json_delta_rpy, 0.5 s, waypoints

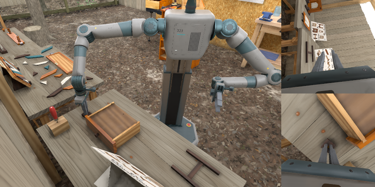R 387 -668 35, 0 0 -100, 100 -4 0, 8. L 478 167 214, 98 -22 0, 0 0 100, 30. Base. Camera 1260 -222 911, -78 -6 -62, -7 100 0

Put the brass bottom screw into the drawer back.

{"right": {"position": {"x": 0.8, "y": -0.6, "z": 40.5}, "rotation": {"roll": 0.7, "pitch": 0.3, "yaw": -0.3}, "grip": 0.04}, "left": {"position": {"x": 0.1, "y": 0.0, "z": 0.0}, "rotation": {"roll": 0.0, "pitch": -0.6, "yaw": 0.0}}, "base": {"forward": -0.1, "left": 0.1, "turn_left": 0.0}}
